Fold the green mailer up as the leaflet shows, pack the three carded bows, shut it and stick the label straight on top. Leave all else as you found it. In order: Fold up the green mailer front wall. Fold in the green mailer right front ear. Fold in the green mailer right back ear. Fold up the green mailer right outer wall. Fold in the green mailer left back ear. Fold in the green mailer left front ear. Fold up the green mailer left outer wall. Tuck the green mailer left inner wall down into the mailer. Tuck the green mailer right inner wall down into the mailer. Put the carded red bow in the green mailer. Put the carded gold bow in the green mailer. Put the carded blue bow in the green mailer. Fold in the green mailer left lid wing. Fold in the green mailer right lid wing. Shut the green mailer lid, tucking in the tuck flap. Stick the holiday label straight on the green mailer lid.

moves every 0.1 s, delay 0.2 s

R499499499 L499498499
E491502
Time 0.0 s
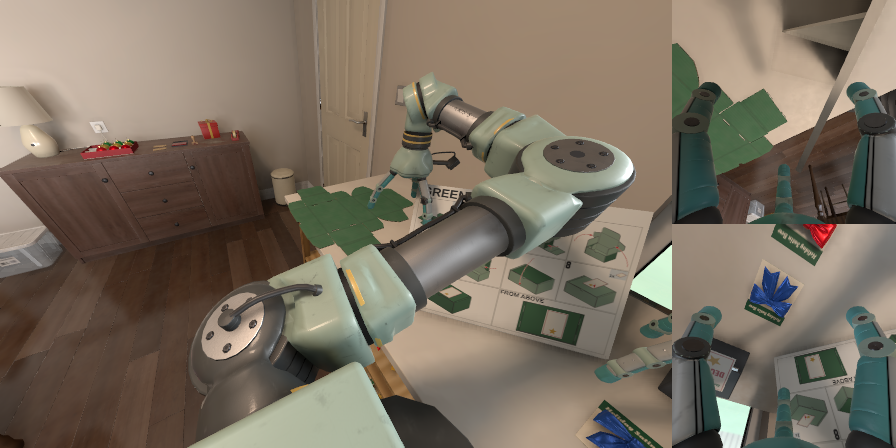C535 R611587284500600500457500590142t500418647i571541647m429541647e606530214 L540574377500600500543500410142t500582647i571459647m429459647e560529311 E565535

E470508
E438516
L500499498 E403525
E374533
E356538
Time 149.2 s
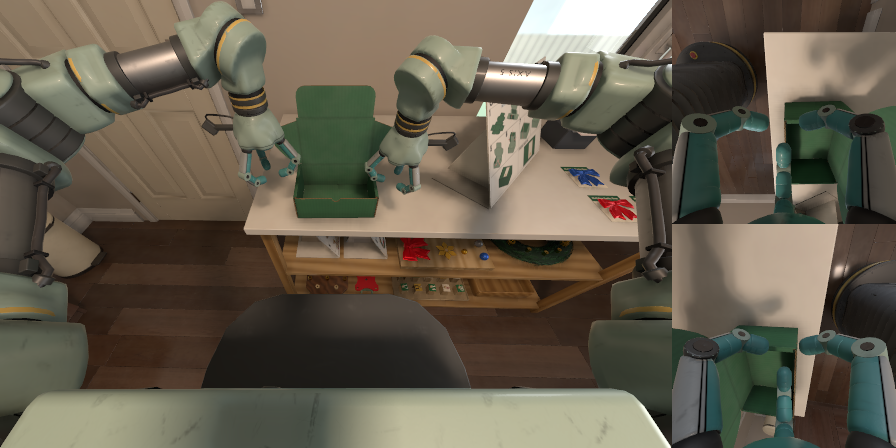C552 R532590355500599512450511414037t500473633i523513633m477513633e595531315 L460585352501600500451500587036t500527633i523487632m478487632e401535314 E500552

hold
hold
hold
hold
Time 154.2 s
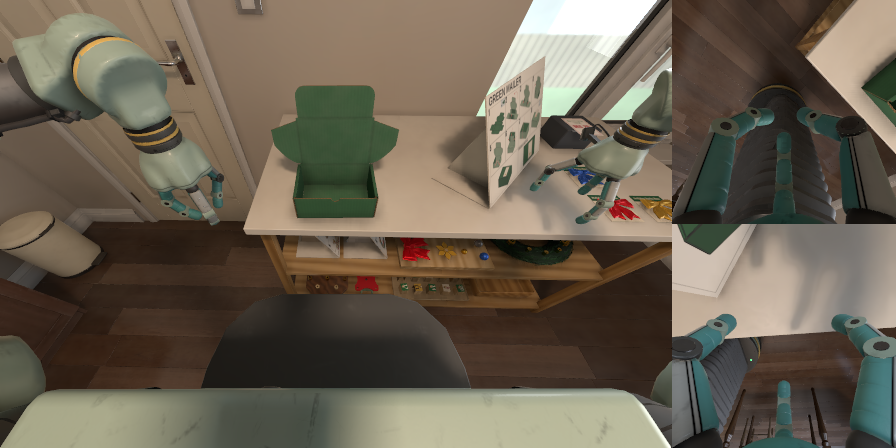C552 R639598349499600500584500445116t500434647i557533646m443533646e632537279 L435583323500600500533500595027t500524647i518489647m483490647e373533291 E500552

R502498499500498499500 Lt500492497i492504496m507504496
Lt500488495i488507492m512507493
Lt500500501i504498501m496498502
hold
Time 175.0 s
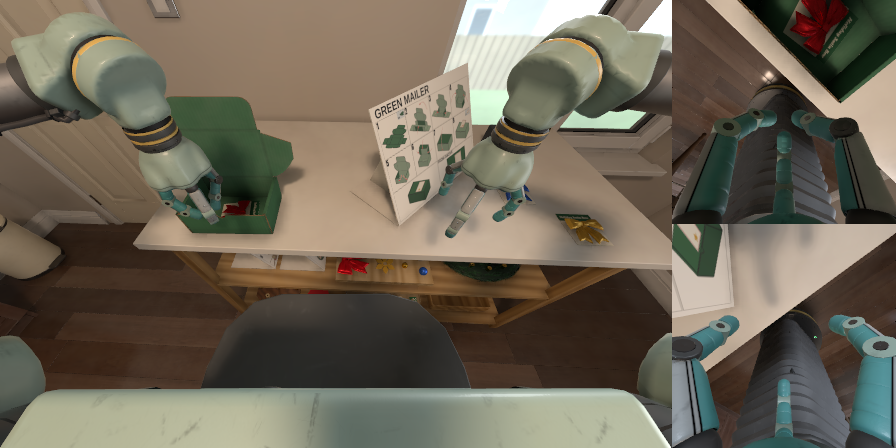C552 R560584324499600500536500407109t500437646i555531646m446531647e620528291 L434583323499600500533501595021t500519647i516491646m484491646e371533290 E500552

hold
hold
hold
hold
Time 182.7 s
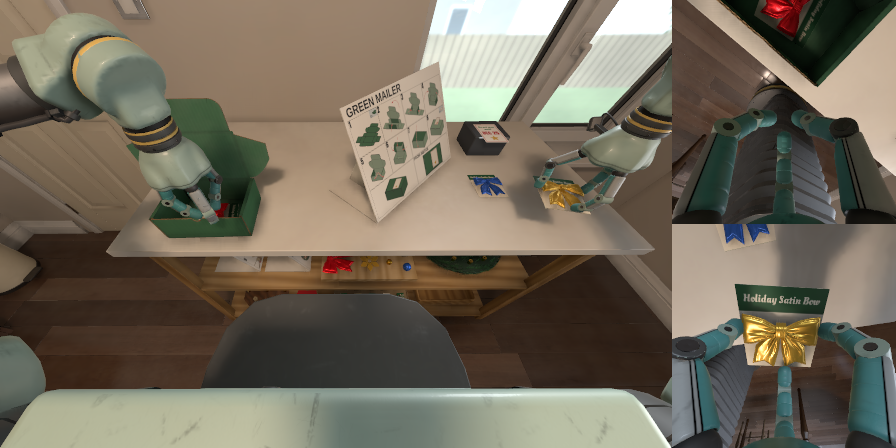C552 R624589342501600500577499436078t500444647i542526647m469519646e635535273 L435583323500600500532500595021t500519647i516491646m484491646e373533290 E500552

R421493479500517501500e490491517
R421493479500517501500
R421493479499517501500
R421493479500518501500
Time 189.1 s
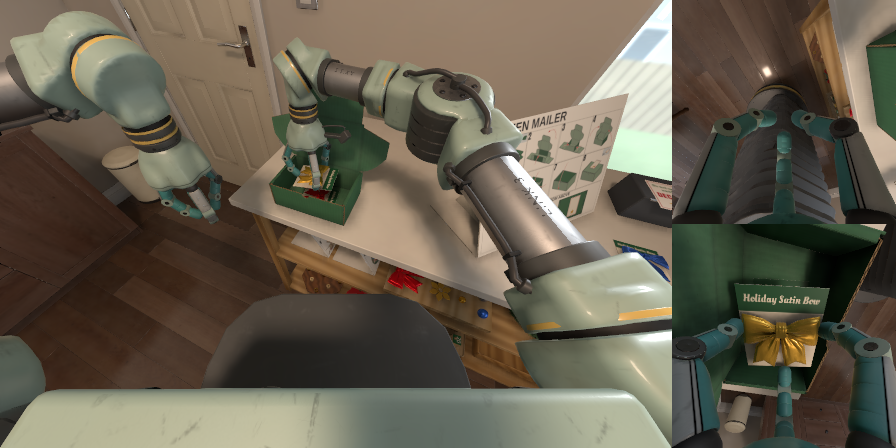C552 R480600370500600500436500423078t500444647i542526647m469518646e535539326 L435583323500600500532500595021t500519647i516491646m484491646e374533290 E500552

R502533498
R502522498
hold
hold
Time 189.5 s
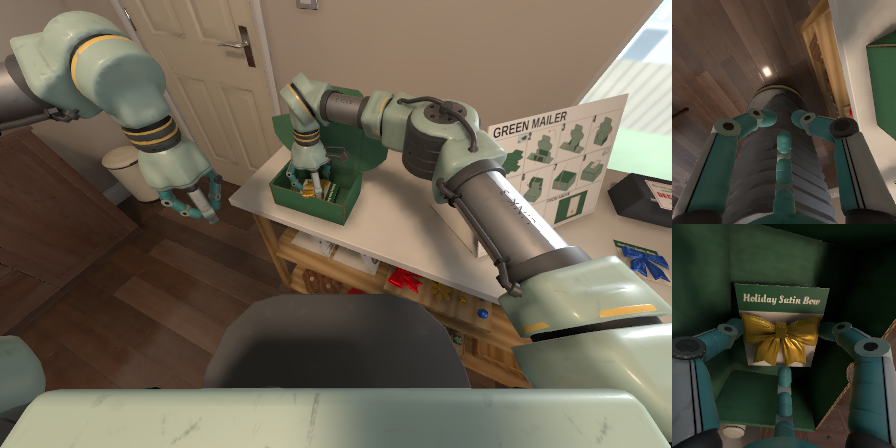C552 R480613371500600500436500423078t500444647i542526647m469518646e536548327 L435583323500600500533500595021t500519647i516491646m484491646e374533290 E500552

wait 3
Rt500509500i492491499m501500500
Rt500503500i497497500
Rt500499500i501500500m499500500
Rt500498500i502500500m498501500
Rt500497500i503501500m496502500
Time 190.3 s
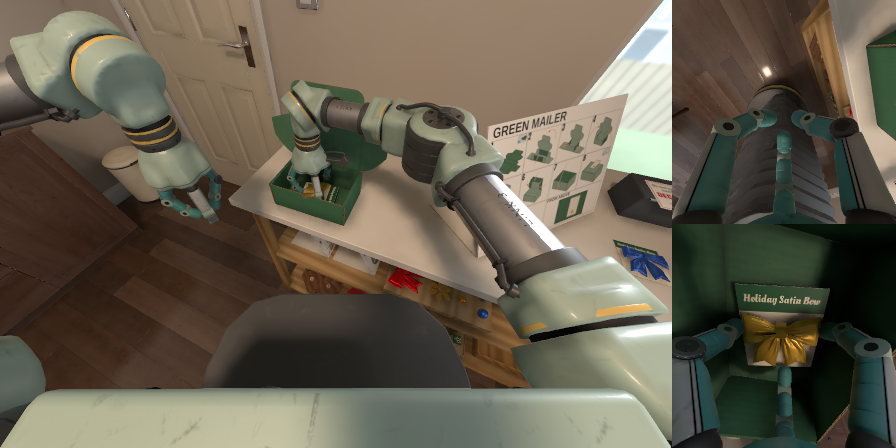C552 R480615371500600500436500423079t500443646i543527647m469519646e536550327 L435583323500600500532500595021t500519647i516491646m484491646e374533290 E500552

Rt500496500i504501500m496503500
R501499499t500488500i511505500m482510501
Rt500492500i509504500m480511501
Rt500498500
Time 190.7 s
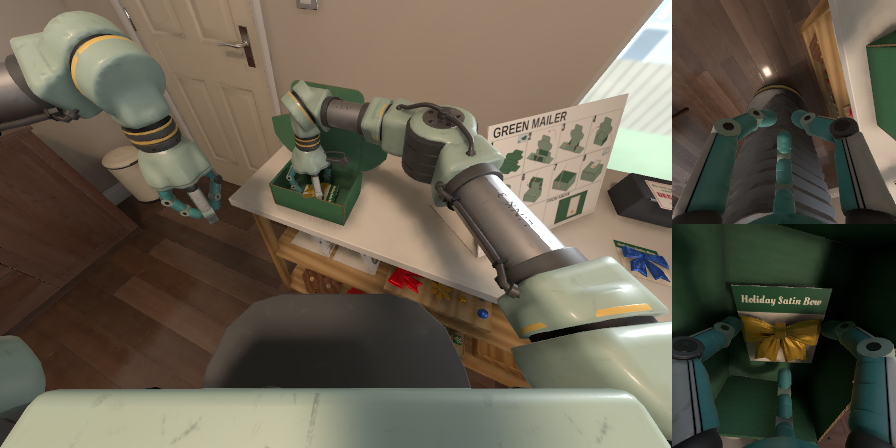C552 R480614371500600500436500423088t500439647i547528647m465521646e536550327 L435583323500600500532500595021t500519647i516491646m484491646e374533290 E500552

Rt500505500
hold
Rt500503500
hold
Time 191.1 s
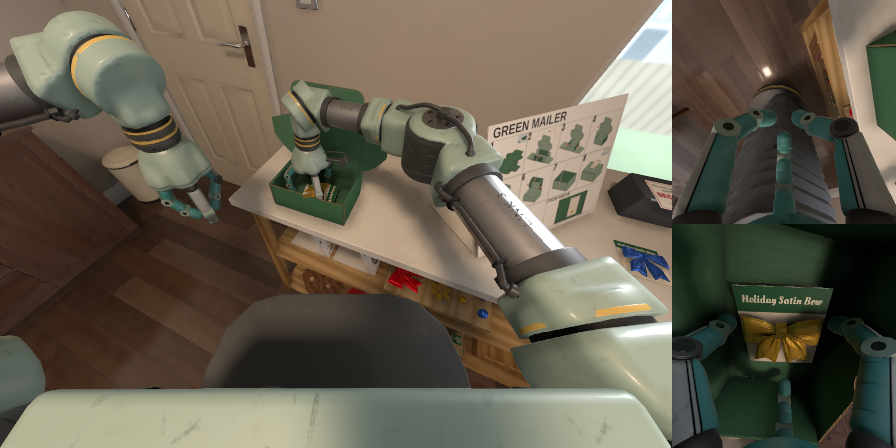C552 R480615371500600500436500423109t500436647i554531647m447531647e536550327 L435583323500600500532500595021t500519647i516491646m484491646e374533290 E500552

hold
Rm499500500
Ri501500499
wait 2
R501496498
R501483498i501501500
R502466498
R504444497500499500500
R509432494500497500500
R525435484500491500500
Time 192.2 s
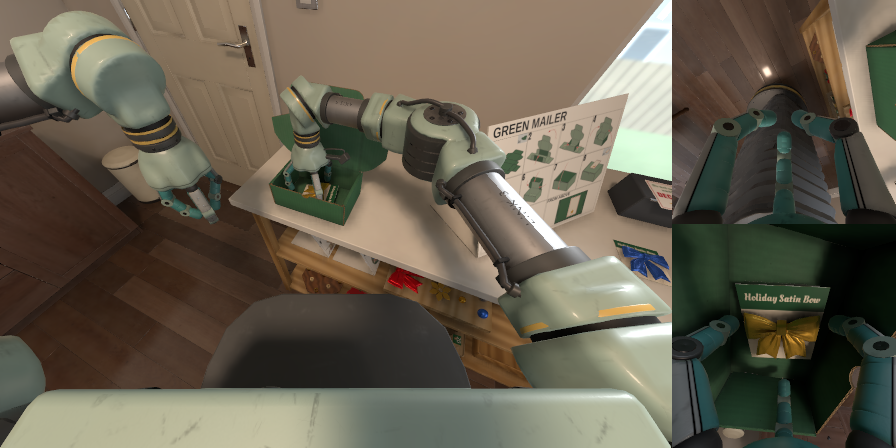C552 R480611371500600500436500423109t500437647i555531646m446531647e536547326 L435583323500600500532500595021t500519647i516491646m484491646e374533290 E500552

R542448474500485500500
R560466464500479500500i499500500
R570480458499475500500e585486494
R575489455499472500500
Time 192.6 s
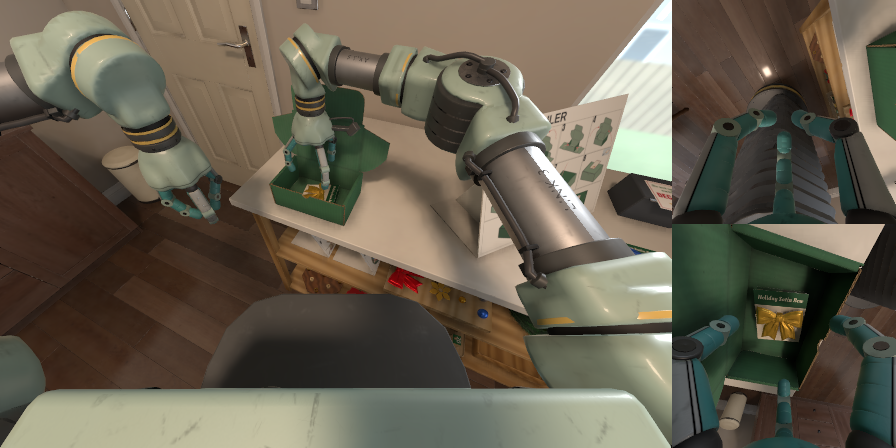C552 R486591367500600501442501419110t500437647i555532646m446531647e545534326 L435583323500600500532500595021t500519647i516491646m484491646e375533290 E500552

R576494453499471500500
R576495453499471500500
R576495453499471500500
R576495453499471500500
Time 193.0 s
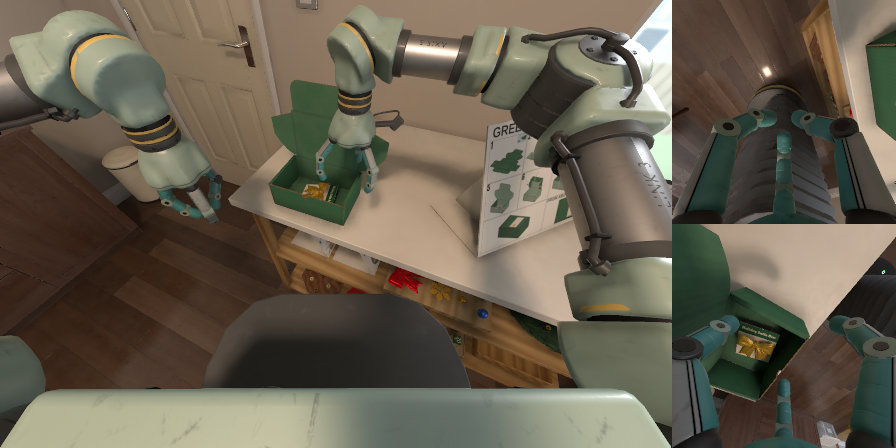C552 R508586355500600501468501405109t500437647i554532646m446531647e572529323 L435583323500600500532500595021t500519647i516491646m484491646e374533290 E500552

R577495453499471500500
R577495454500471500500
R576495454500472499500
R569496458500474499500
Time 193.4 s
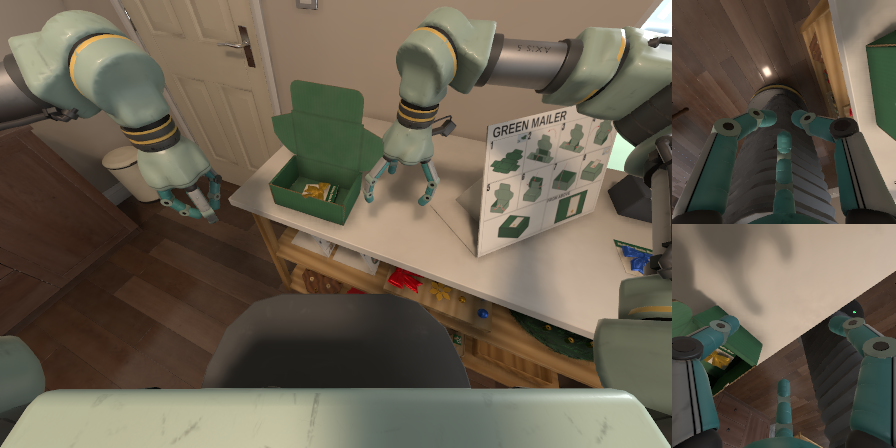C552 R532585340499600501499501400109t500437647i554532646m446531647e598527313 L435583323500600500532500595021t500519647i516491646m484491646e374533290 E500552

R559496463499477499500
R540497474499484499500
hold
R507499494
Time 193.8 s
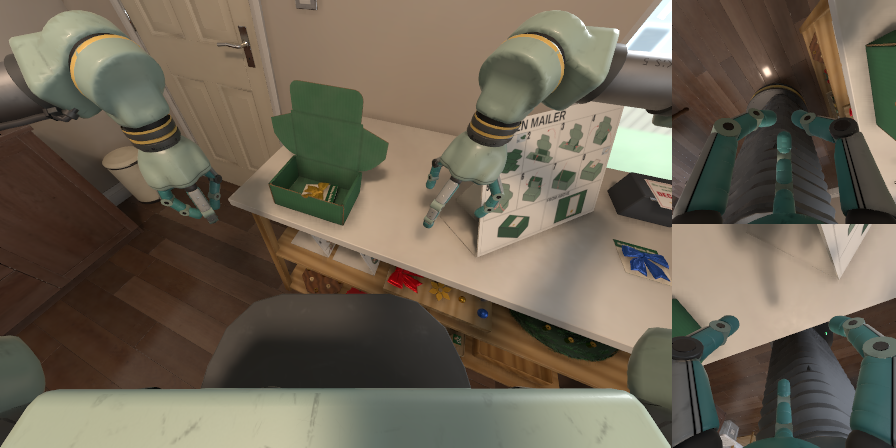C552 R555583328500600501528501404109t500437647i554532646m446531647e618528296 L435583323500600500532500595021t500519647i516491646m484491646e373533290 E500552

hold
R500499499
hold
B499497496
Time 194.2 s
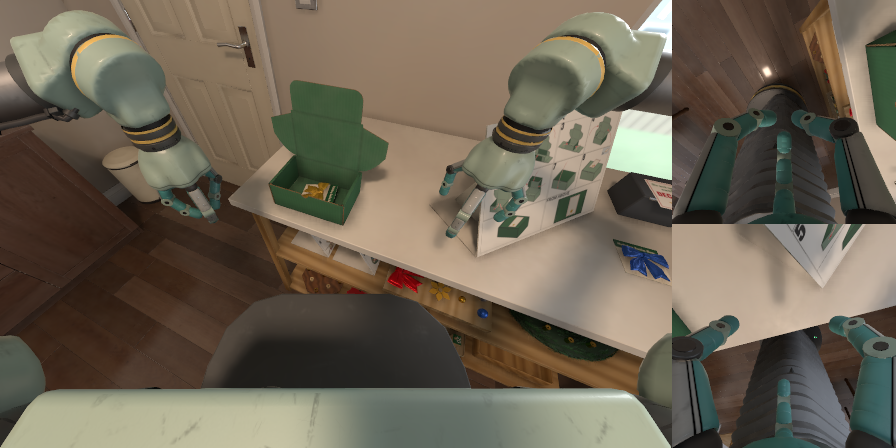C552 R560583324500600500535500406109t500437647i554532646m446531647e622528291 L435583323500600500532500595021t500519647i516491646m484491646e374533290 E500552

B496487483
B491472464
B486460449
B483455442
